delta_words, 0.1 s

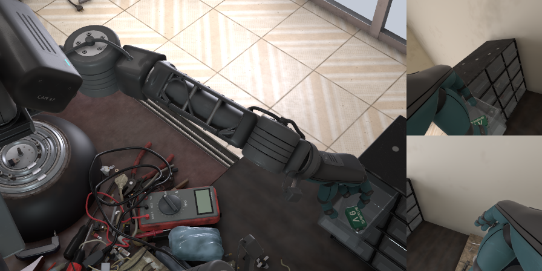R 132 898 331, 23 90 37, 74 8 -66, 96, tips 15 -12 123, 21 106 124, 4 106 125, -13 107 122. L 253 966 591, 23 96 -14, -95 19 -27, 21, tips 15 -22 124, 15 -72 125, 6 -44 74, -10 -40 66. Base. Camera 1262, 0 79 61, 100 0 0

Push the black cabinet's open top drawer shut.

R right 0 tipaway 0 L left 28 down 1 near 20 tipaway 6 ccw 1 tipright 6t500501500i500500500m500500499r500500499 B500500500
